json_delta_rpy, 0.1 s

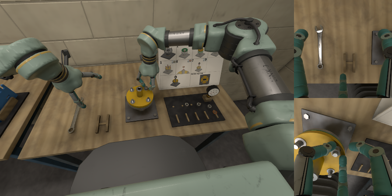R 528 -79 951, 0 0 -100, -26 -96 0, 29, tips 0 -24 147, 19 11 146, -19 11 146. L 477 217 1030, 48 0 -88, 43 -87 24, 142, tips 0 82 147, 71 -41 147, -71 -41 147. Base. Head -8 52. Camera 99 -8 1390, 61 -9 -79, -14 -99 0

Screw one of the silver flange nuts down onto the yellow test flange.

{"right": {"position": {"x": -3.8, "y": 3.7, "z": -0.3}, "rotation": {"roll": 0.0, "pitch": -0.1, "yaw": 2.0}, "grip": 0.19}, "left": {"position": {"x": 0.4, "y": -0.4, "z": -0.1}}, "base": {"forward": 0.3, "left": 0.0, "turn_left": 0.0}}
